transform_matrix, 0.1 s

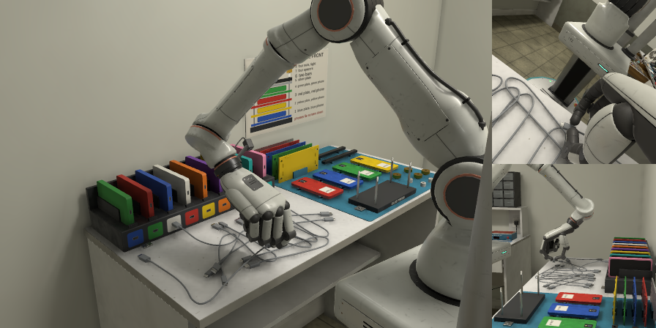R 437 139 37, -4 -7 -100, -96 -26 5, 0, tips 25 50 155, 27 77 157, 9 64 89, -14 61 80, -31 60 72. Base. Camera -317 684 572, 79 -51 -34, -55 -84 -2
matrix: 0.261 -0.964 -0.037 0.437 -0.963 -0.258 -0.073 0.139 0.061 0.055 -0.997 0.037; gripper: 0.000; thumb: 0.025 0.050 0.155; index: 0.027 0.077 0.157; middle: 0.009 0.064 0.089; ring: -0.014 0.061 0.080; little: -0.031 0.060 0.072
base: 0.000 0.000 0.000

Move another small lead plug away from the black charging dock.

matrix: 0.151 -0.987 -0.049 0.414 -0.987 -0.148 -0.057 0.144 0.049 0.057 -0.997 0.023; thumb: 0.026 0.058 0.151; index: 0.028 0.070 0.153; little: -0.031 0.059 0.073
